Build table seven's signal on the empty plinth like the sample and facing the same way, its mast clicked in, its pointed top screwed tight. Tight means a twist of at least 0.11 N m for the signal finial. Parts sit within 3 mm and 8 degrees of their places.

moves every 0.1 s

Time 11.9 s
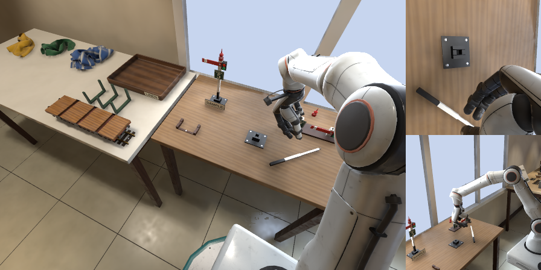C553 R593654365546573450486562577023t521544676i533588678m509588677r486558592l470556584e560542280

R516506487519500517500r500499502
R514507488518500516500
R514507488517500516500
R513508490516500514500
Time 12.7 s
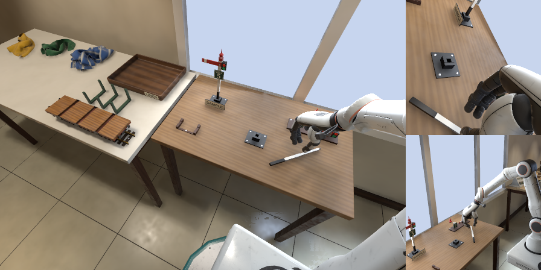C553 R602662360507599491468511594026t521543676i533590678m509590678r486557594l469556585e569536262

R507509495509500508500
R503506497505500504500
hold
hold
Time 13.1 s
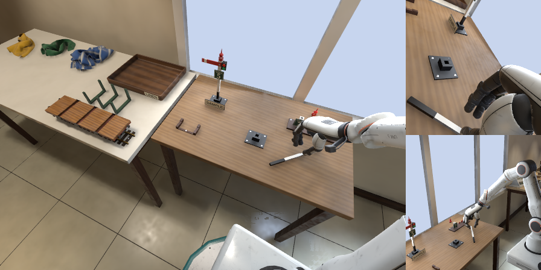C553 R604665359500600500468500595026t521543676i533590678m509590678r486557594l469556585e573537263

hold
R500502499
R500507499
R500513499
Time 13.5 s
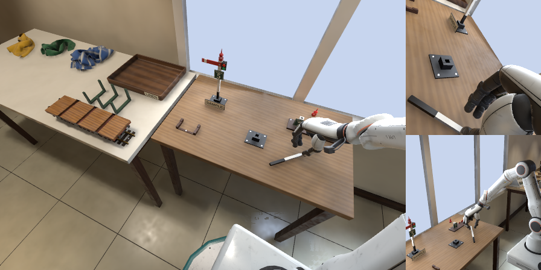C553 R604668359500600500468500595026t521543676i533590678m509590678r486557594l469556585e573537264

R499518499500501501500
R499521499
R500521499
R500518499
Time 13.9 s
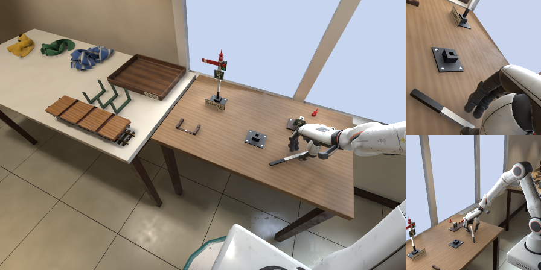C553 R604677359499600499468500595026t521543676i533590678m509590678r486557594l469556585e577540268

R500514499
R500508499
R500504499
hold
hold
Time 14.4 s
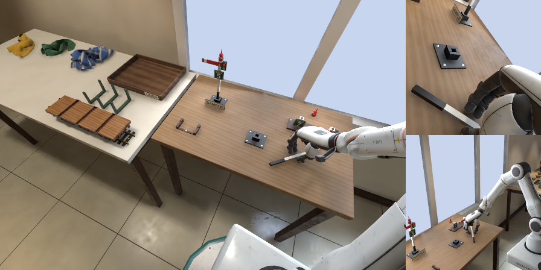C553 R604680359499600500469500595026t521543676i533590678m509590678r486557594l469556585e578541271

Rt500504500i500495500m500495500
hold
Ri500494500m500495500
Rt500504500i500493499m500495500
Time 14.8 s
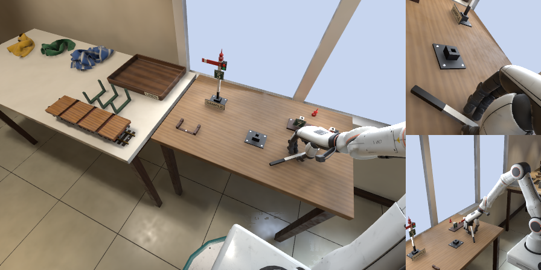C553 R604680359499600500469500595019t522546676i534587679m509585678r486557594l469556585e578541270

Ri500493499m500495500
Rt500503501i500493500m500495500
Rt500503500i500496500m500495500
Rt500499500m500499500
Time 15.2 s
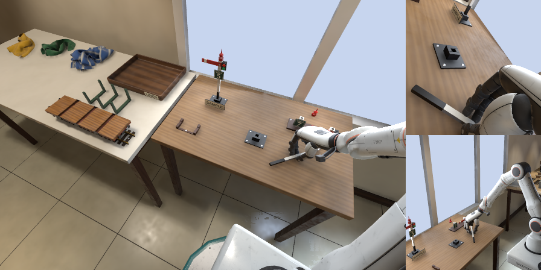C553 R604680359499600500469500595010t522549677i534580679m509580678r486557594l469556585e578541270

Rt501510497i499496498m500496498r500500498l501500498
Rt502520493i498491496m499492495r500500496l501501496
Rt503529489i497488495m499488493r500500496
Rm499488494r500500496l501501496
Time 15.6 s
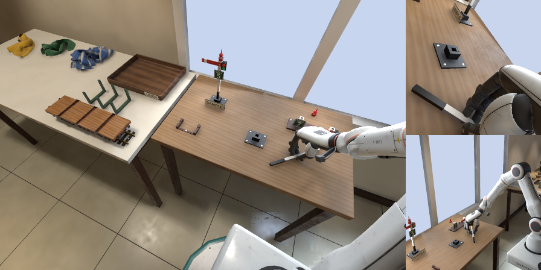C553 R604680359499600499469500595006t522551676i533578677m509579677r486557590l470557581e578541270

R500500499i497488496r500500496l501501497
R500498499r500500496l501501497
R499493500500499500500i498488495r500501496l500501497
R497488501499498500500r499501496l500500497
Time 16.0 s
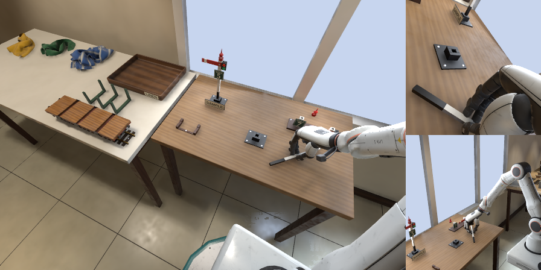C553 R603678359499600499468500595006t522551676i533578678m509579677r486557585l470558577e578541270

R492485504497495501500i498487495r499501496l500500497
R486485508494492502500r499501496l500501497
R483485511490490501500
R481484513486489499500r500502498l500501498
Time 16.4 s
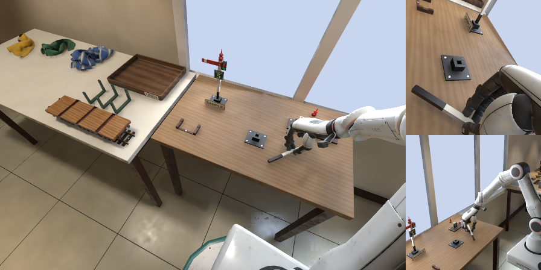C553 R597672362499599488456511589006t522551676i534578678m509579677r486558581l469559574e576541272

R481483513484489496500
R481484512483490493500
R481485511482492489500r499502499
R482486511482494486500
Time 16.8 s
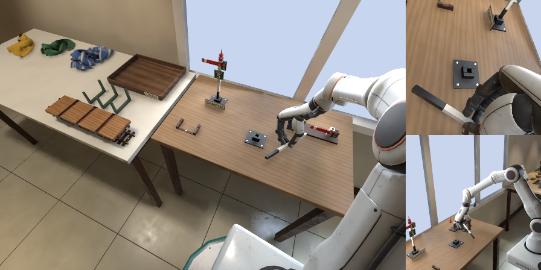C553 R590666366515592463448539576006t522551676i534578678m509579677r486560580l469559573e571544280

R483487511484496482500
R483487510485498479500
R483487509487501476500
R483488510489502473500
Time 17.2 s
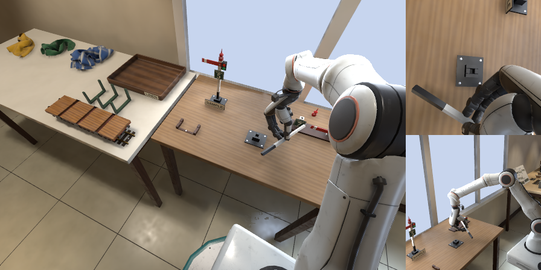C553 R584660369542573446465568565006t522551676i534578678m509579677r485561579l469559573e562549289

R484488509492503471500
R485489508496503470500
R485489507499503470500
R485489507502503470500
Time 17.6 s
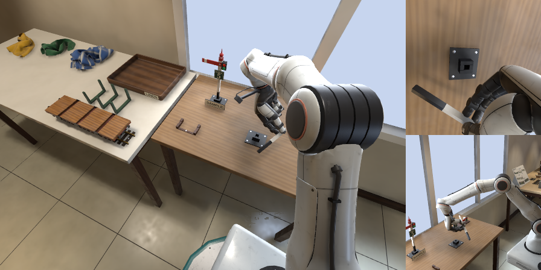C553 R580654372562551440497578562006t522551676i534579678m509579677r485561579l469559573e550554296

R486489507505503470500
R487490506508502471500
R487490506510501472500
R486489505512500472500
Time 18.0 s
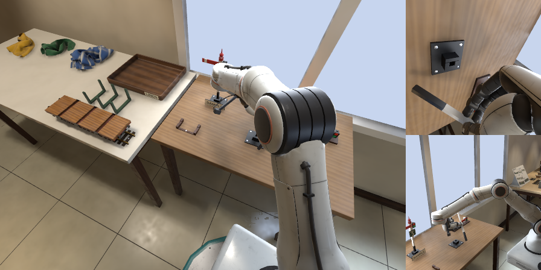C553 R574648376577526442534560572006t522551676i534579678m509579677r485561579l469559573e539560300

R485489505514498473500
R485489505515496474500
R485490506516495476500
R483490507518493478500
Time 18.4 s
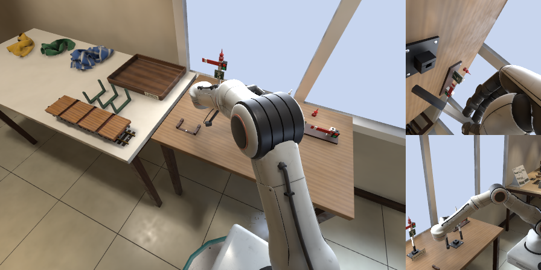C553 R569643379585513450545530584006t522551676i534579678m509579677r485561579l469559573e530564301

R482493507517492481500
R481498507514492484500
R485503506509493489500
R490504504504496494500
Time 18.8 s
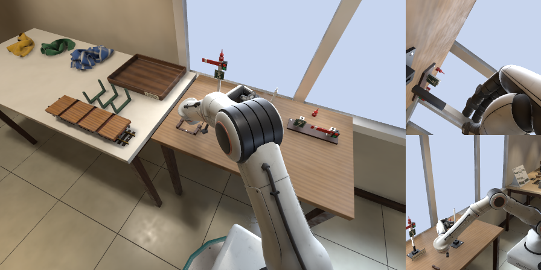C553 R562642383592503462538500592006t522551676i534579678m509579677r485561579l469559573e523569302

R496503501501498497500
R499501500
hold
hold
Rt502526491
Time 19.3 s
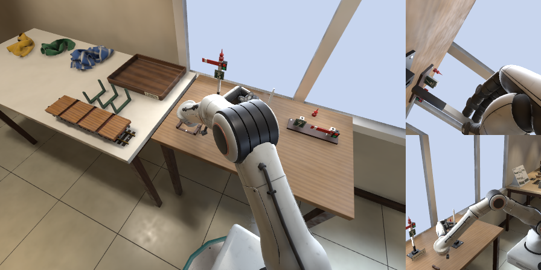C553 R560643384593501463537499593006t522551676i534579678m509579677r485561579l469559573e522571303

hold
hold
R501499498
hold
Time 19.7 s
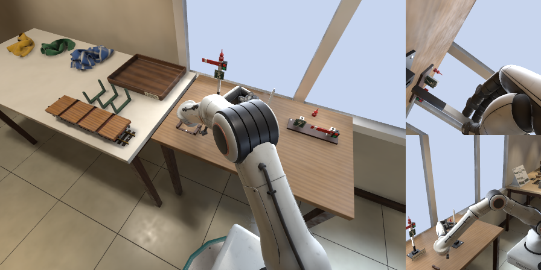C553 R560643383593501463537499593006t522551676i534579678m509579677r485561579l469559573e522571303

R501499498
hold
hold
R501501499500501500500
R501503500500502501500
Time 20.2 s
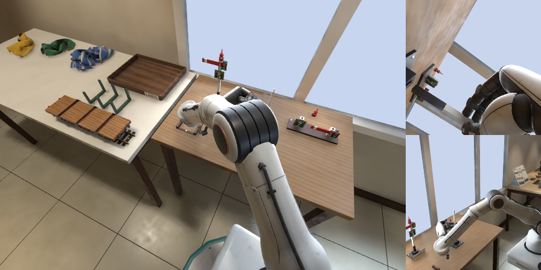C553 R561643383593501462538499593006t522551676i534579678m509579677r485561579l469559573e522571303

R501506500500502501500
R500508499501502501500
R500510499
R501511499
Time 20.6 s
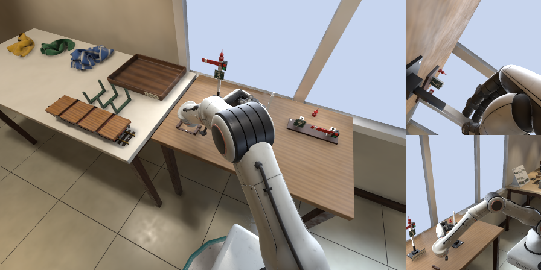C553 R561648383592503460540499592006t522551676i534578678m509579677r485561579l469559573e522574305

R501512499
R500512499500500500500
R500511499
R500508499
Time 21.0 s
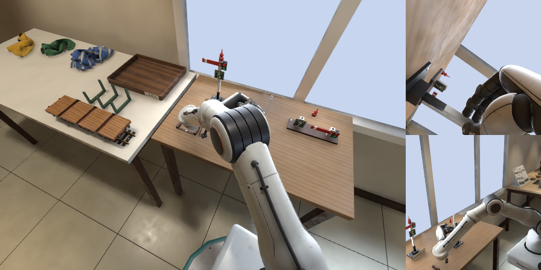C553 R561652384592502460540499592006t520551676i533578678m509579677r485561579l469559573e521578307

R501509497
R501509497
Rt507527490m499489495
Rt507526490m499488494
hold
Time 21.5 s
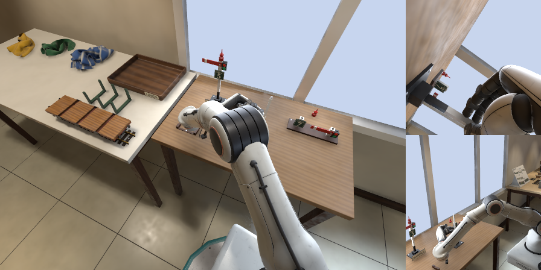C553 R561653384592502460540498592006t516551676i533578678m508579677r485561579l469559573e521579308

hold
R501502498
R501500498
R501498498
R501497498
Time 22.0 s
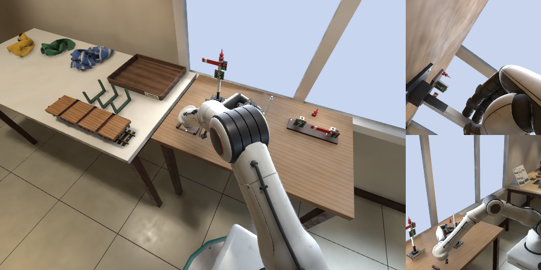C553 R561653384592503460540498592006t517551676i533578678m508579677r485561579l469559573e521578307

R501497498
hold
hold
R500497499t502513496i499494498m500494497
Rt499500500i500499500m500499500
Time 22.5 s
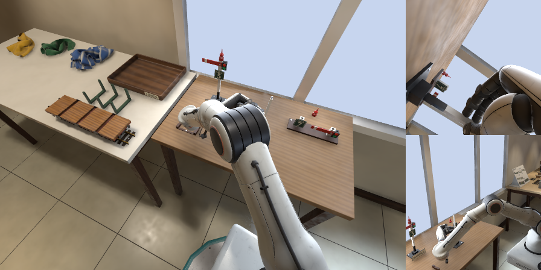C553 R561653383592503460540499592007t519551676i534579678m509579677r485561579l469559573e521578307

R499498499t500499500i500501500m500501500
R497499500t500499500i500502500m500502500
R493499502t500499499i500502499m500502499
R489498505500500501500t500498500i500503500m500503500
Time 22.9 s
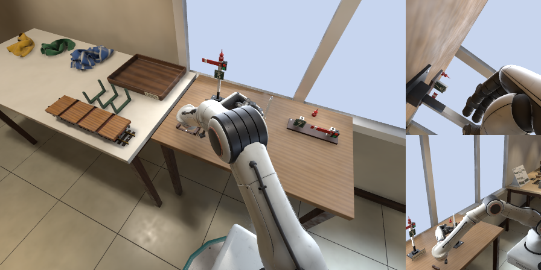C553 R559652384592503460540499592010t519549676i534580678m509581677r485561579l469559573e520579307

R488495510501500503500t501492500i500510500m500509500r500498505l501498503
R490491516503499507500t502493501i500510501m500509501l501497505
R498486522505498513500m500507500r501496506l501497508
R509483525507497519500r500499507l501499506
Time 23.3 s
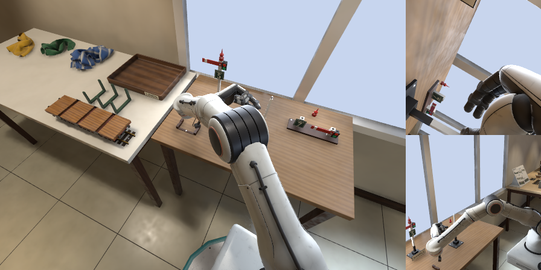C553 R555649393591517462539500592028t520542677i534591678m509591678r486557586l469556579e521578307

R521484523508497523500t501500500m500501500r500499506l501499505
R528487518509496525500t501500500r500500506
R532490513510496525500r500500503l500500503
R533492509510496525500r500500503l500500502
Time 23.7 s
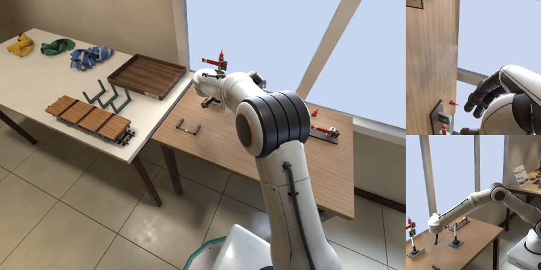C553 R566646402580551470534503594029t521541677i534591678m509591678r486557592l470555584e532563301

R533494505510496525500
R534495503510496526500
R534496502510496526500
R534498501510497526500
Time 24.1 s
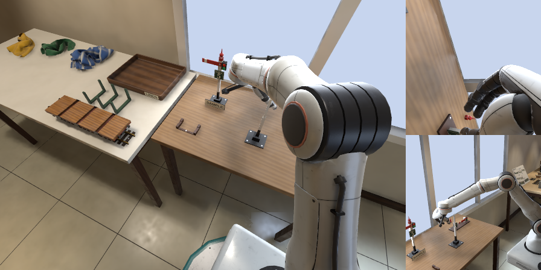C553 R579647405557580481528503596029t521541677i534591678m509591678r486557594l469555585e546550291

R534499499510497525500
R535500498510497525500
R530500497509497522500
R526500497508498518500
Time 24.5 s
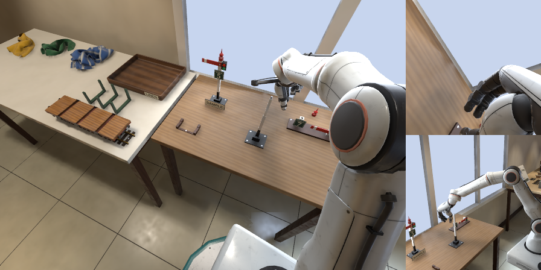C553 R591648406528596493523500597029t521541677i534591678m509591678r486557594l469555585e558544283

R522501497506499515500
R521502497505499514500
R520503497505499513500
R520503496505499512500
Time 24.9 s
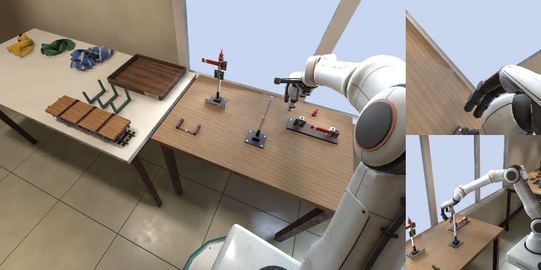C553 R598649406509600500521498598029t521541677i534591678m509591678r486557594l469555585e565544281

R519504496505499512500
R520504496505499512500
R521506495505499513500
R523508494505498514500
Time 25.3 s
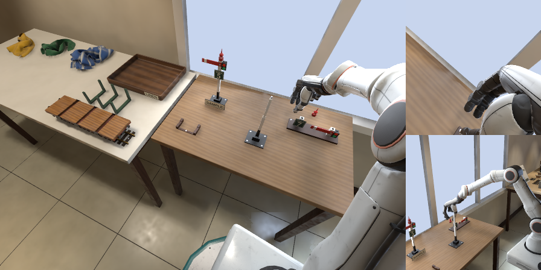C553 R606652406491599507520495598029t521541677i534591678m509591678r486557594l469555585e572545281

R524510493505498515500
R525512491506498516500
R524515488506499516500
R518513489505499512500
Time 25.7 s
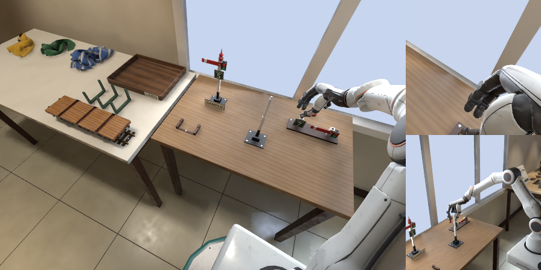C553 R615657403469594513518492598029t521541677i534591678m509591678r486557594l469555585e583551283

R510508493503499507500
R503504496502500503500
hold
hold
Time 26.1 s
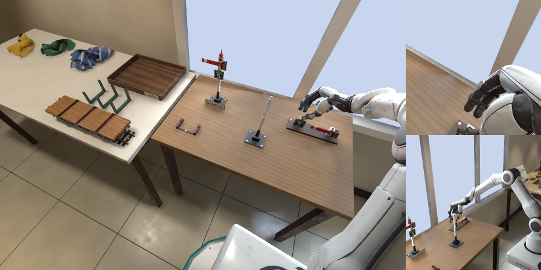C553 R616659402465592515518490598029t521541677i534591678m509591678r486557594l469555585e587553284

hold
hold
hold
R499499499
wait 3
R500503499
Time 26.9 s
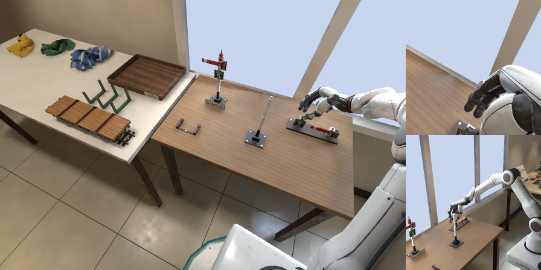C553 R616659402465593515518491598029t521541677i534591678m509591678r486557594l469555585e587553284

R500508499
R500515499
R500519499
R499518499
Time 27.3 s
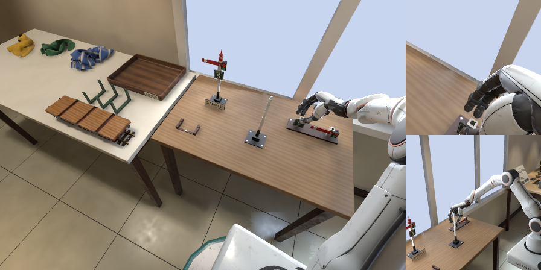C553 R616665402465593515518491598029t521541677i534591678m509591678r486557594l469555585e588555286

R500515499
R500509499500500500500
R500504499
R500501499
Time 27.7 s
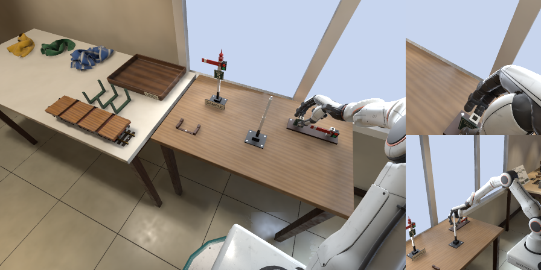C553 R616670402465593515518491598029t521541677i534591678m509591678r486557594l469555585e589557287

hold
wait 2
Rt500505500i500493499m500496500
hold
Rt500505500m500495500
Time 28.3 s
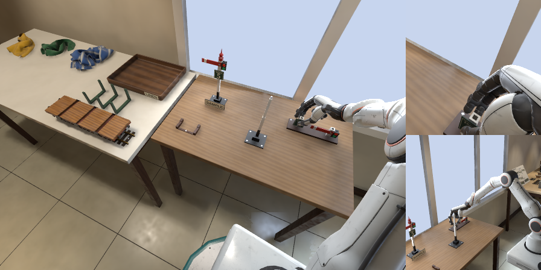C553 R616670402465593515518491598024t521544677i534588678m509589678r486557594l469555585e589558287

Rt500504500i500496500m500495500
Rt500504500i500497500m500495500
Rt500499500i500496500m501500500
Rt500499500i500496501m500501500
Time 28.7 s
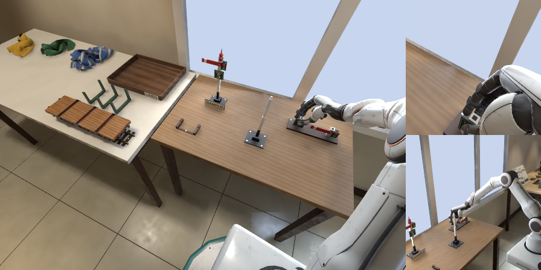C553 R616670402465593515518491598015t522547677i534581678m509585678r486557594l469555585e589558287

Ri500496500
Ri499495500
Rt500502499i499498499m500499499
Rt501513496i499495498m500494497r500500498l501501498
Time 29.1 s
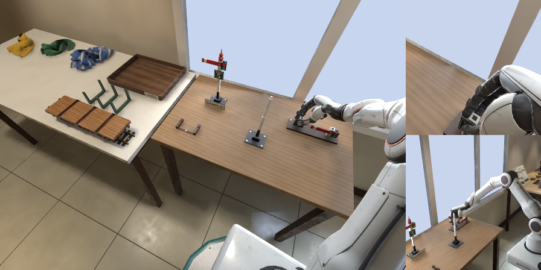C553 R616670402465593515518491598014t522547677i533576678m509586678r486557594l469555585e589557287

Rt502523493i498491497m500489496r500500496l501501496
Rt502528490i497488495m499486494r500500496
Rm499485494r500500496l501501496
R500498499t502525491m499484493r500500496l501501497
